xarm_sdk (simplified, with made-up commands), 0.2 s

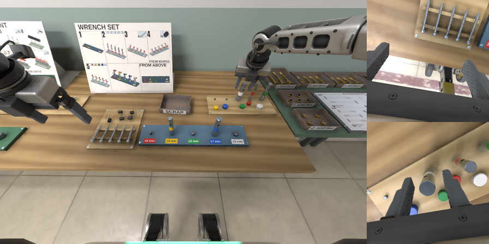R 615 -265 81, 25 -7 -97, -28 -96 0, 44. L 348 314 168, 17 0 -99, -1 -100 0, 110. Base. Head 0 50. Camera 117 0 429, 64 0 -77, 0 -100 0
right.set_servo_cartesian([614.8, -264.7, 81.2, -179.8, -15.0, -16.2])
right.set_gripper_position(339)
left.set_servo_cartesian([348.4, 314.0, 168.5, -179.7, -9.9, -0.6])
left.set_gripper_position(850)
base.move(0.0, 0.0, 0.0)
head.move(0.0, 49.9)

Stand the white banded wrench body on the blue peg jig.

right.set_gripper_position(30)
